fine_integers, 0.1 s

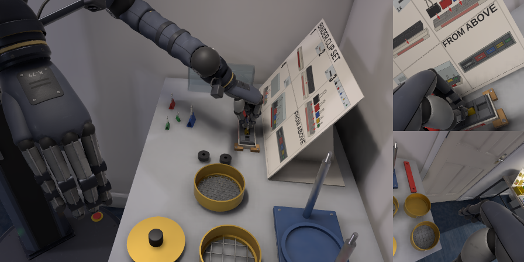R 507 43 1128, 0 0 -100, 100 0 0, 96, tips 15 -12 123, 21 106 124, 4 106 125, -13 107 122, -28 104 102. L 334 553 854, 8 9 -99, -57 -81 -12, 0, tips 15 -38 125, 17 -54 126, 6 -44 69, -10 -41 61, -22 -40 55. Base. Camera 824 -30 1436, -60 49 -64, 61 79 3
50669,4282,112765,-22213,-22210,16,9600,1495,-1203,12306,2111,10564,12424,395,10632,12533,-1254,10668,12163,-2815,10435,10223,33372,55276,85426,-28869,9163,-739,0,1495,-3813,12454,1654,-5362,12610,645,-4361,6873,-975,-4073,6094,-2174,-4021,5506,0,0,0

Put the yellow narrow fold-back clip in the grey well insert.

50670,4263,112765,-22212,-22209,13,9600,1492,-1200,12307,2112,10562,12425,393,10631,12533,-1256,10666,12164,-2816,10434,10224,33358,55277,85415,-28869,9164,-735,14,1496,-3466,12452,1607,-5717,12609,641,-4356,6917,-981,-4091,6086,-2149,-4021,5500,-13,1,1
